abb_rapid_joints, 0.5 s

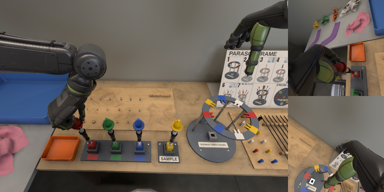R joints 109 63 -71 120 -95 97 -125, 423 -253 412, 0 0 -100, 100 0 0, 96, tips 15 -12 123, 21 106 124, 4 106 125, -13 107 122, -28 104 102. L joints 114 36 -113 120 114 -109 -163, 329 217 241, 0 0 -100, 47 -88 0, 23, tips 15 -27 124, 24 -66 126, 6 -64 125, -10 -41 57, -22 -41 52. Torso joints 419. Base. Head 0 49. Camera 101 -1 620, 66 0 -75, 0 -100 0
T_ROB_R: MoveAbsJ [109.2,63.1,-70.6,119.5,-95.3,96.9,-125.2], vmax, fine, tool0;
T_ROB_R: g_MoveTo 96.0;
T_ROB_R: Set_thumb [14.9,-12.0,123.1];
T_ROB_R: Set_index [21.1,105.7,124.2];
T_ROB_R: Set_middle [3.9,106.3,125.3];
T_ROB_R: Set_ring [-12.6,106.7,121.6];
T_ROB_R: Set_little [-28.2,104.4,102.2];
T_ROB_L: MoveAbsJ [114.1,36.2,-112.7,120.4,113.6,-109.4,-162.9], vmax, fine, tool0;
T_ROB_L: g_MoveTo 23.3;
T_ROB_L: Set_thumb [15.0,-26.8,124.4];
T_ROB_L: Set_index [23.9,-66.3,126.0];
T_ROB_L: Set_middle [5.9,-63.8,125.2];
T_ROB_L: Set_ring [-10.0,-41.4,57.3];
T_ROB_L: Set_little [-22.2,-40.9,51.7];
Set_torso [419.4];
Set_base [0.0,0.0,0.0];
Set_head [-0.1,48.7];

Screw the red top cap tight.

T_ROB_R: MoveAbsJ [109.3,63.0,-70.6,119.5,-95.2,96.9,-125.2], vmax, fine, tool0;
T_ROB_L: MoveAbsJ [114.2,37.7,-114.6,113.6,122.1,-106.9,-150.2], vmax, fine, tool0;
T_ROB_L: g_MoveTo 30.7;
T_ROB_L: Set_thumb [15.1,-23.1,124.4];
T_ROB_L: Set_index [23.9,-69.5,125.0];
T_ROB_L: Set_middle [5.9,-69.5,125.3];
T_ROB_L: Set_ring [-9.9,-40.5,62.8];
T_ROB_L: Set_little [-20.5,-38.5,58.3];
